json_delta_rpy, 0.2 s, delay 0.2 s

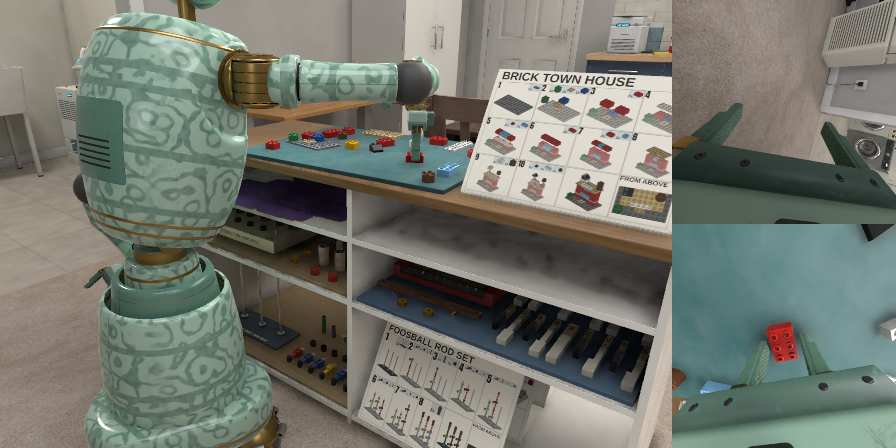R 584 -363 813, -1 0 -100, 86 52 -1, 43. L 18 392 362, -43 63 -64, -4 70 72, 110. Base. Camera -659 -1044 1148, 74 57 -36, 61 -79 -1

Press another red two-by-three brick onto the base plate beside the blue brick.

{"right": {"position": {"x": 0.4, "y": -0.7, "z": 0.3}, "grip": 0.00}}
